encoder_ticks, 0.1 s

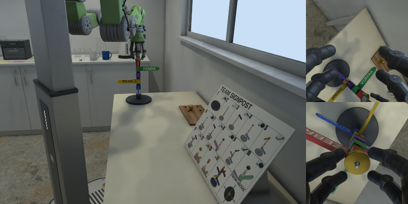R joints -45 8 72 27 51 -136 11, 433 158 284, 0 0 -100, 8 100 0, 28, tips 18 -22 147, 18 22 146, -18 22 146, -18 -22 147. L joints 33 10 81 25 90 -137 144, 582 350 409, 37 -46 -81, 24 -79 56, 55, tips 18 36 146, 18 -36 146, -18 -36 147, -18 36 146. Torso joints 817. Base. Camera -398 -1081 538, 57 75 -34, 79 -61 0
1533,2141,2862,2356,2628,503,2170,28,18,-22,147,18,22,146,-18,22,146,-18,-22,147,2426,2158,2972,2327,3068,491,3683,55,18,36,146,18,-36,146,-18,-36,147,-18,36,146,817,0,0,2048

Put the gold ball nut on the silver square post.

1535,2145,2893,2336,2647,475,2187,29,18,-23,147,18,23,147,-18,22,147,-18,-23,147,2426,2157,2972,2328,3068,491,3683,56,18,35,146,18,-36,146,-18,-36,147,-18,35,147,817,0,0,2048
